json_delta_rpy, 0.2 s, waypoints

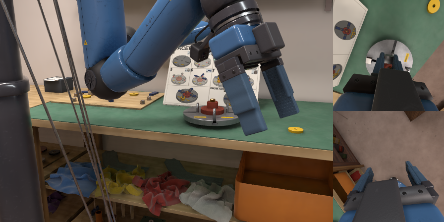R 197 -576 224, 14 -43 -89, -95 -31 0, 94. L 624 20 131, 22 -12 -97, -49 -87 -1, 25. Base. Camera -117 -852 337, 46 85 -26, 88 -48 -1

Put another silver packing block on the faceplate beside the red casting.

{"right": {"position": {"x": -0.2, "y": 0.2, "z": 0.1}}, "left": {"position": {"x": 17.3, "y": -33.1, "z": -16.1}, "rotation": {"roll": -0.3, "pitch": -0.3, "yaw": -3.2}, "grip": 0.00}, "base": {"forward": 0.0, "left": 0.1, "turn_left": 0.0}}
